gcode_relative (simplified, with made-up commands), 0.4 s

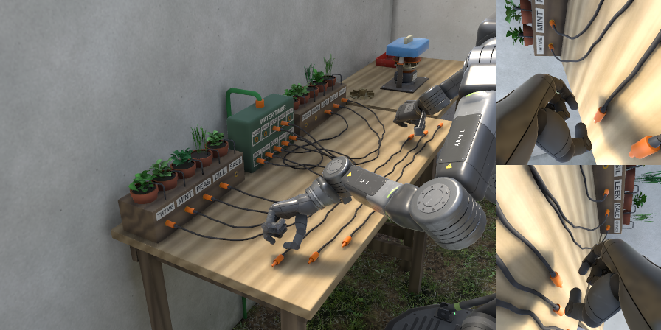R 327 -354 842, -4 -67 -74, 100 -7 0, 11, tips 18 28 106, 17 66 108, 6 43 74, -10 40 66, -21 39 60. L 367 474 841, 0 67 -75, -100 0 0, 11, tips 17 -28 107, 18 -66 108, 6 -43 74, -10 -40 66, -21 -39 59. Base. Camera -141 1270 1524, 53 -73 -44, -83 -56 -6

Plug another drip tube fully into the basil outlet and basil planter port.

T1 G91 G1 X-0.3 Y-0.7 Z-0.8 A0.0 B0.0 C0.0 S11.4
T2 G91 G1 X-0.4 Y0.8 Z-1.0 A0.0 B0.0 C0.0 S11.0
